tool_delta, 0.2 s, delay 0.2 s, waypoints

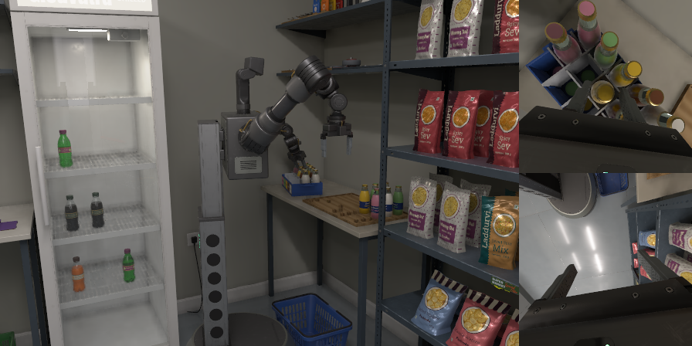R 310 296 1872, -1 100 0, 91 1 42, 110. L 257 546 2909, 34 86 37, 73 0 -68, 52. Base. Camera 1499, 0 20 98, 100 2 0

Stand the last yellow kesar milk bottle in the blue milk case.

R500500500500500500500 L526539446500500502500 B500500500
